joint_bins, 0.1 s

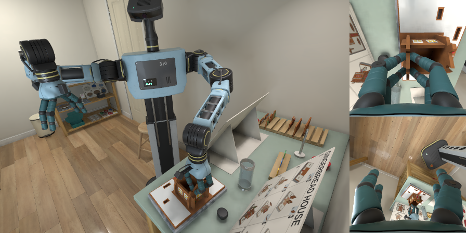R joints 111 81 -87 115 103 -110 -114, 383 -361 362, 0 0 -100, -86 50 0, 112, tips 19 -66 131, 19 66 131, -19 66 131, -19 -66 131. L joints 82 7 -102 50 -88 75 -111, 577 64 103, -1 1 -100, -90 -43 0, 2, tips 19 9 130, 19 -9 131, -19 -8 131, -19 10 130. Torso joints 809. Base. Camera 983 -57 606, -88 13 -45, 18 98 -8

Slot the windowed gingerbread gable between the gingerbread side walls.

128 128 128 128 128 128 128 255 128 128 128 128 128 128 128 128 128 128 128 128 128 128 128 128 128 128 128 0 128 130 129 128 125 130 128 123 130 128 134 130 128 128 128 128
